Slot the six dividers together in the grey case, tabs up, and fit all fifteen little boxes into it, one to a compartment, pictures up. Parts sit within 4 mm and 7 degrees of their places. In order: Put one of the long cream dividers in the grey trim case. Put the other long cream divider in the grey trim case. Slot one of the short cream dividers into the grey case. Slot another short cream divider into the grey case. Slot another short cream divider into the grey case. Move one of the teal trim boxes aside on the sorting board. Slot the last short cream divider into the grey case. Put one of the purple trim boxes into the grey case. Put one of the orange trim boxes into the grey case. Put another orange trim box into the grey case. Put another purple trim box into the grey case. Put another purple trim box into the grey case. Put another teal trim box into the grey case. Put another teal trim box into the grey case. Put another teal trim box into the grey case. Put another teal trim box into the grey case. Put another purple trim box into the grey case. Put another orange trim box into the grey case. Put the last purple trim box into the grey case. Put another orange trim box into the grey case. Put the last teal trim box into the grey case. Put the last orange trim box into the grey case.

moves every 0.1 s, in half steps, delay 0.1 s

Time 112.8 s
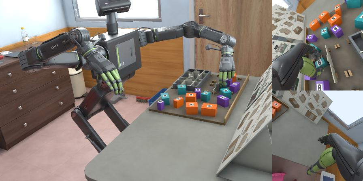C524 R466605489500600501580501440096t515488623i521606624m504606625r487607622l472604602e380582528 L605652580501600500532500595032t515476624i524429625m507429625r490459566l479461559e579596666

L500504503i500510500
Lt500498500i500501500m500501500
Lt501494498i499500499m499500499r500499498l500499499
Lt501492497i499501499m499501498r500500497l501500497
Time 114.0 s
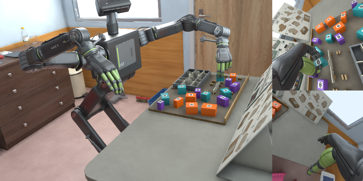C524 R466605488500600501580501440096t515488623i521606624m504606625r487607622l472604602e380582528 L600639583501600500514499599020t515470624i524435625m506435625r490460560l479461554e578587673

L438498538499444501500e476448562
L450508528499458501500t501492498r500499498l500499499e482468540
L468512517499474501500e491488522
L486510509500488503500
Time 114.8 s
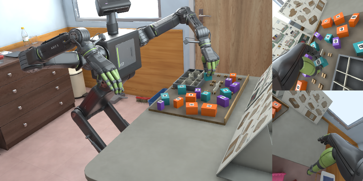C524 R466605489500600501580501440096t515488623i521606624m504606625r487607622l472604602e380582528 L587640590500600500476500597020t515470624i523435625m506435625r490458556l478458551e573577688

hold
L500506503499500501500
L502518504499500504500
L502528504499500504500
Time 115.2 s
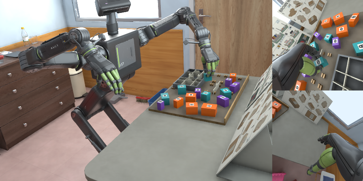C524 R466605489500600501580501440096t515488623i521606624m504606625r487607622l472604602e380582528 L587641590499600499475501597020t515470624i523435625m506435625r490458556l478458551e573577688

L500534503
L499538501
L499538501e508530500
L499530501
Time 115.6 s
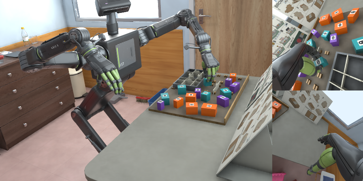C524 R466605489500600501580500440096t515488623i521606624m504606625r487607622l472604602e380582528 L587649590498600499476501597020t515470624i523435625m506435625r490458556l478458551e574581687

L500520503
L500508503
hold
hold
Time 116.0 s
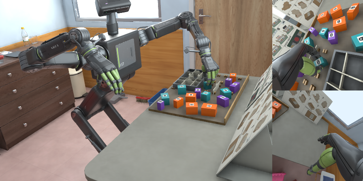C524 R466605489500600501580501440096t515488623i521606624m504606625r487607622l472604602e380582528 L587653591498600499476501597020t515470624i523435625m506435625r490458556l478458551e575585687

Lt500494499i500503499m500503499r500499500
Lt500498500i500501500m500501500
Lt500501500i500499500m500499500r500501500
Lt500501500i500498500m500498500r500501500
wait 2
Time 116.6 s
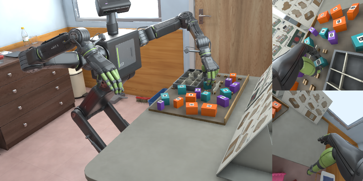C524 R466605489500600501580501440096t515488623i521606624m504606625r487607622l472604602e380582528 L587653591498600499475501597023t515472624i524434625m507434625r490458556l478458551e575585687

L500496503t500503500i500497500m500497500
L500482503
L501466501500498500500r500501502l500501502
L507460495499486499500t500502500r500501504l500501503
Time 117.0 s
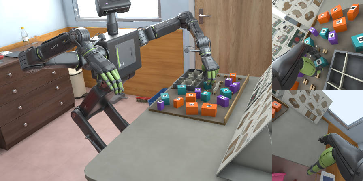C524 R466605489500600501580501440096t515488623i521606624m504606625r487607622l472604602e380582528 L587652591498600499475501597028t515474624i524431625m507431625r490458556l478458551e575584687

L512464490497470497500l501502506
L521478484498450496500r500501506e500484476
L526490478500436494500t500496500i500504500m500503500r500501507l501501505e505490459
L529498475497430494500t500495500i500505500m500505500r500500505e505488445
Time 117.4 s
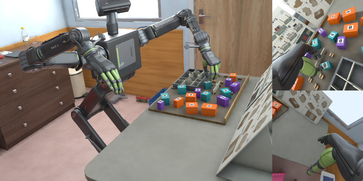C524 R466605489500600501580500440096t515488623i521606624m504606625r487607622l472604602e380582528 L590645588500600498455502589030t515476624i524431625m507430625r490460561l479460556e574580685

L529502475494430495500i500505500e503488438
L522508482496446496500t500496500i500504500m500505500e502496445
L512512490497468497500t501496499m500501499e501500463
L507508498499484499500t500499500m500502500
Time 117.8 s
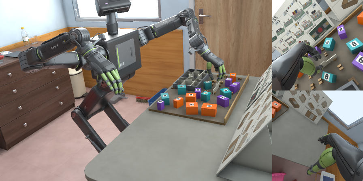C524 R466605488500600501580501440096t515488623i521606624m504606625r487607622l472604602e380582528 L596645583505600496419506558020t515471624i524436625m507436625r490460566l479461559e575579673

Lt500498500i500502500
Lt500500501i500501500
Lt500497499i500502499
L499500501t500501500i500499500
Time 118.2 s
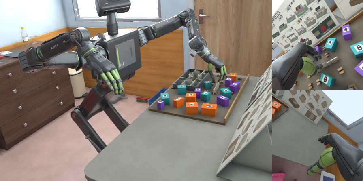C524 R466605489500600501580501440096t515488623i521606624m504606625r487607622l472604602e380582528 L597647582506600496415507552015t515468624i524438625m507437625r490460566l479461559e575579671

L499510501t500501500i500499500
L499522501t500500501i500500501m500502500
L499526504t500497499i500501499m500502499
L499524504t500498500i500502500m500502500
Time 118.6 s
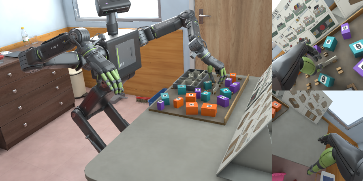C524 R466605488500600501580501440096t515488623i521606624m504606625r487607622l472604602e380582528 L597650582506600496415507552015t515468625i524438626m507438625r490460566l479461559e576580670

L500516503t500495500i500505500m500505500
L500508503t500497501i500503501m500504501
Lt500496500i500505500m500505500
Lt500495500i500506500m500505500
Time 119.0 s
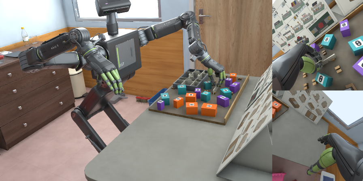C524 R466605488500600501580501440096t515488623i521606624m504606625r487607622l472604602e380582528 L597653582506600496415507552006t515464625i524442626m507443625r490460566l479461559e576582670

Lt500495500i500506500m500506500
Lt500495500i500505500
Lt500496499i499502499m500501499
Lt501492497i499503498m499502498r500500498l500500499
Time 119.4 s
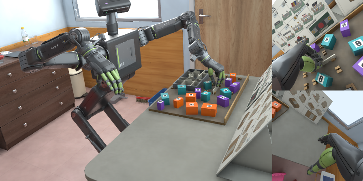C524 R466605489500600501580501440096t515488623i521606624m504606625r487607622l472604602e380582528 L597653582506600496415507552000t515462625i524447626m507447626r490460566l479461559e576582670

L500494503t501489495i498504497m499504497r500500497l500500497
L499478501
L499458504500496500500t501489496i499507498m500507497r500500497
L496436513500490500500r500500497l501499498e489466509
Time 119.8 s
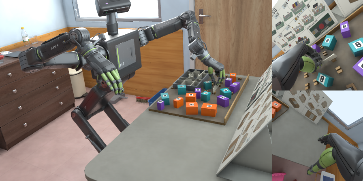C524 R466605488500600501580501440096t515488623i521606624m504606625r487607622l472604602e380582528 L597650582506600496415507552000t515460624i523446625m506446625r490460563l479460557e576581670

L490430526499478501500l501499498e486460512
L481448548500454503500r500500497l501499498e488464510
L475472569500434503500l500500498e489470500
L469488581500422503500i498505498r500499497l500500498e490476496
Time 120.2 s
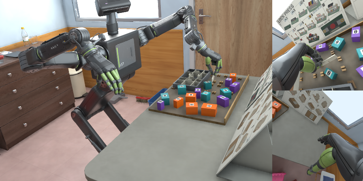C524 R466605489500600501580501440096t515488623i521606624m504606625r487607622l472604602e380582528 L594638590505600497404506528000t515461624i524448626m507447625r490460560l479459554e574574673

L468496585501416501500e493482490
L467500586503416503500r500499498l500499498e494488489
L467500586501416501500e495490493
L468500588503416500500e499496499
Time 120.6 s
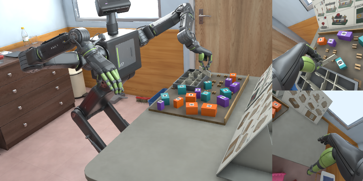C524 R466605489500600501580501440096t515488623i521606624m504606625r487607622l472604602e380582528 L587638608504600500406504467000t515461624i524447626m507447625r490459557l479459552e572570672

L470502583503420500500r499499499e500500503
L472506575503428500500e497496506
L478510559503442500500e493484502
L487514537503462500500e496490499
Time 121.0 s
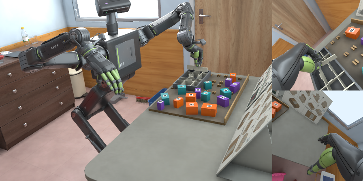C524 R466605489500600501580501440096t515488623i521606624m504606625r487607622l472604602e380582528 L580638625504600503437505422000t515461624i524447626m507447625r490458556l478459551e571569673

L492514520501480501500
L496510510
L499504504500498500500
L500500503
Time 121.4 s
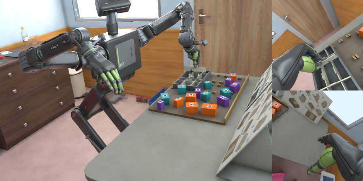C524 R466605489500600501580501440096t515488623i521606624m504606625r487607622l472604602e380583528 L579641628503600504448506415000t515461624i524447626m507447625r490458556l478459551e571568674

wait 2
L503504503501500499500
L503510503
L502518504501500499500
L500524503
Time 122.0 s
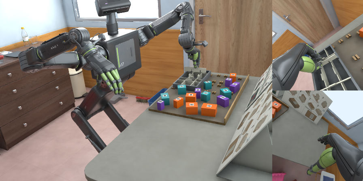C524 R466605489500600501580501440096t515488623i521606624m504606625r487607622l472604602e380582528 L579642628504600505449507414000t515461624i524447626m507447625r490458556l478459551e571569673

L500520503
L500514503
L500510503
L500508503
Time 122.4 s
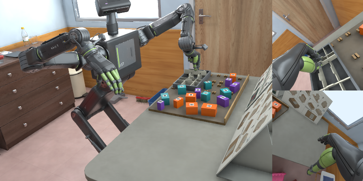C524 R466605489500600501580501440096t515488623i521606624m504606625r487607622l472604602e380582528 L579646629505600506449507415000t515461624i524447626m507447625r490458556l478459551e572571671

L500506503
hold
hold
L500504503t502482494i498508497m499508496r500499500
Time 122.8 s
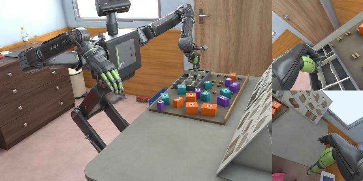C524 R466605489500600501580500440096t515488623i521606624m504606625r487607622l472604602e380582528 L579647629505600506449507415000t515461624i524447626m507447625r490458556l478459551e573571671

L500506503t503475490i497511496m498512494
L500510503500500503500t504475489i497512495
L500516503
L500520503
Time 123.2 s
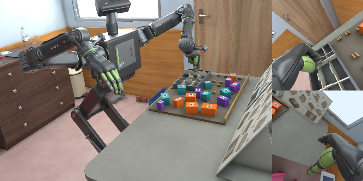C524 R466605489500600501580500440096t515488623i521606624m504606625r487607622l472604602e380582528 L579648628504600506449507415000t515459624i523447626m505447625r490457556l478459551e573572671

L497522503
L496524504
L497526506
L499526504
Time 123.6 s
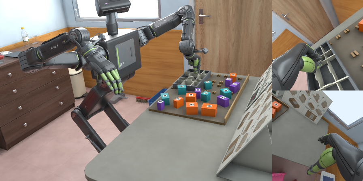C524 R466605489500600501580500440096t515488623i521606624m504606625r487607622l472604602e380582528 L579651628504600506448507415000t515459624i523447626m505447625r490457556l478459551e573573670

L499524504
L499518504
Lt503476490i497513495r500499499
L500516503
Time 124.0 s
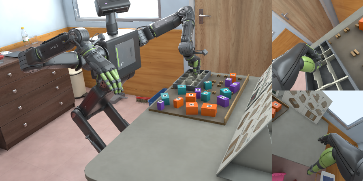C524 R466605489500600501580500440096t515488623i521606624m504606625r487607622l472604602e380582528 L579653628505600506449507415000t515459624i523447626m505447625r490457556l478459551e574575670

hold
Lt502482493i498510496m500509496
L500514503t501494498i500503499m500503499
L500510503t500501500i500499500m500499500
L500506503t500503500i500497500m500497500
L500502503t500505500i500495500m500495500
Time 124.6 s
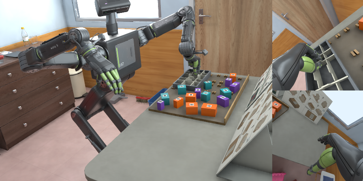C524 R466605489500600501580500440096t515488623i521606624m504606625r487607622l472604602e380582528 L579653628504600506449507415000t514461624i523446626m505447625r490457556l478459551e574575670

L500500503t501508499i500491499m500491500r500500503l500500503
L500496503t501507500i500493500m501489501r500502506l500501503
L499480504t500503500i500496499m501488501r500504505l501502506e494484503
L503464503t500505501i501495500m502484502r500502505
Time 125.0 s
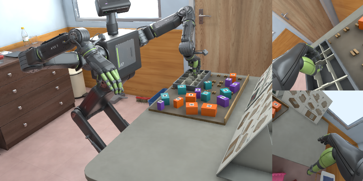C524 R466605488500600501580501440096t515488623i521606624m504606625r487607622l472604602e380582528 L579653628504600506449507415013t515469624i523438626m505442624r490458560l478459554e574575669

L515456487t500516500i501484500m501479500r500499503l500500503
L530454465499504501500t500527500i500477501m500477500r500499503l500500502
L551466433499510501500t500526500i500475500m500479500r500500502l500500502
L570482406496512502500
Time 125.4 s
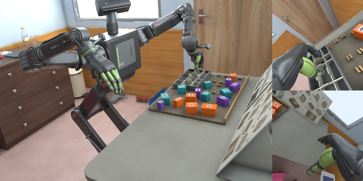C524 R466605489500600501580501440096t515488623i521606624m504606625r487607622l472604602e380582528 L584643623503600505447506416054t515487625i524420626m506416625r490459564l478460558e572570669

L580496395496512502500r500501501e495514417
L583500392496514502500m500499500e489520408
L582500393496514502500r500500501e486530406
L582500396494514500500e482542405
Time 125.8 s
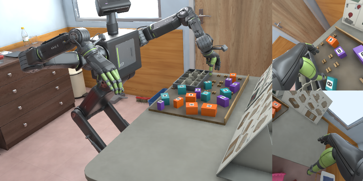C524 R466606488500600501580501440096t515488623i521606624m504606625r487607622l472604602e380582528 L601642599501600503439503421076t515499625i524408626m507408625r490460566l479460559e571573652

L570504412494512500500e478544412
L556508427496510499500
L548508438496508499500
L534516458497506500500
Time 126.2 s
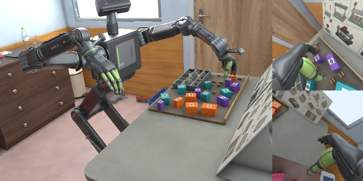C524 R466605488500600501580501440096t515488623i521606624m504606625r487607622l472604602e380583528 L615643580500600501433500426076t515499625i524408626m507408625r490460566l479460559e566583632

L520518475499504499500
L511510491
L503502500
hold
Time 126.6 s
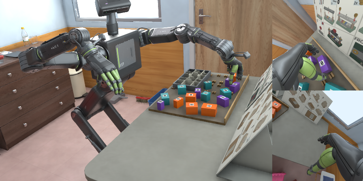C524 R466605488500600501580501440096t515488623i521606624m504606625r487607622l472604602e380582528 L619646575500600500431500428076t515499625i524408626m507408625r490460566l479460559e562591622

hold
hold
L500512503
L501524501t500496500i500503500m500503500
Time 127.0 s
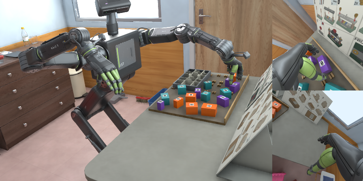C524 R466605489500600501580501440096t515488623i521606624m504606625r487607622l472604602e380582528 L619646575500600500431500428076t515499625i524408626m507408625r490460566l479460559e562591622

L502530504501498501500i500502500m500502500r500500499
L500526503i500504500m500504500r500501500
L499514501t500489500i500511500m500512500r500501500
Lt500498500i500501500m500502500r500500501
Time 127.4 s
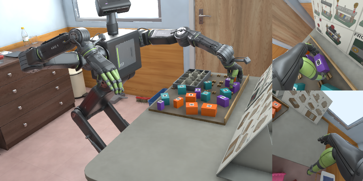C524 R466605488500600501580501440096t515488623i521606624m504606625r487607622l472604602e380582528 L620653575499600501432500427069t515495625i524411626m506411625r490460566l479460559e561595621

L499498504t500493500i500502500m500502500r500499498l500500498
L499496504t500492500i500501500m500501500r500500497
L500484503i500504500m500504500r500500497l501500497
L499468504t500493500i499505500m500506500r500500497
